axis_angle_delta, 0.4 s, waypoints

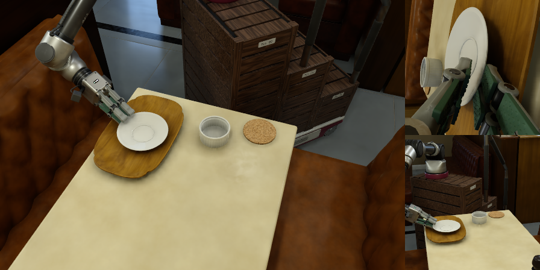R 816 344 41, -45 77 -46, 23 -40 -89, 15. Camera 908 1075 764, -28 -59 -76, -90 43 0

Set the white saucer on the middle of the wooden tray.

position: 0.2 -0.4 0.1; rotation: -0.55 -0.80 -0.23 0.1; gripper: 1.5
